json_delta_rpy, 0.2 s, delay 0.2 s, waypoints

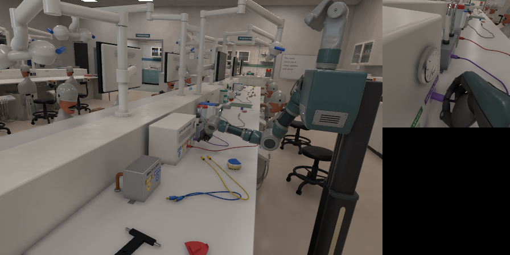R 615 -358 899, 51 0 -86, 0 -100 -1, 0, tips 17 38 105, 19 55 107, 6 45 63, -10 43 56, -22 42 51. Base. Camera 273 1012 1385, 27 -93 -27, -96 -29 6

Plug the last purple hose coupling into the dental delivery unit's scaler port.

{"arm": {"position": {"x": 11.5, "y": 3.5, "z": 2.0}, "rotation": {"roll": 0.0, "pitch": -0.6, "yaw": 0.8}, "thumb": {"thumb_x": 1.5, "thumb_y": 4.8, "thumb_z": -2.1}, "index": {"index_x": 1.4, "index_y": -7.8, "index_z": -2.9}, "middle": {"middle_x": -0.1, "middle_y": 0.1, "middle_z": 0.5}, "ring": {"ring_x": -0.1, "ring_y": -0.6, "ring_z": 1.0}, "little": {"little_x": 0.4, "little_y": 0.0, "little_z": 0.0}}, "base": {"forward": 0.2, "left": 0.1, "turn_left": 0.1}}
